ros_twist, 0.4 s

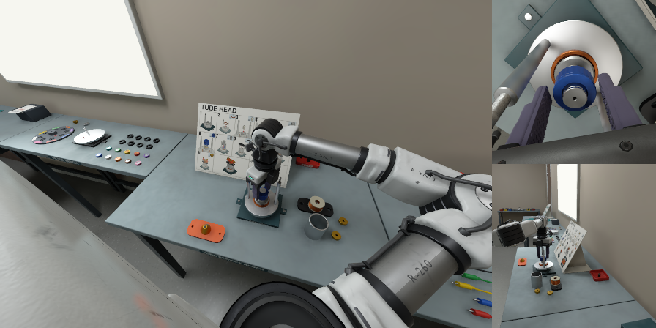R 579 158 97, 0 0 -100, 96 -29 0, 50. Base. Camera 243 39 545, 65 35 -68, 47 -88 0

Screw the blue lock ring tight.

twist: {linear: {x: -0.005, y: -0.002, z: 0.000}, angular: {x: 0.00, y: 0.00, z: 2.14}}
gripper: {position: 0.050}
cmd_vel: {linear: {x: 0.000, y: 0.000}, angular: {z: 0.000}}
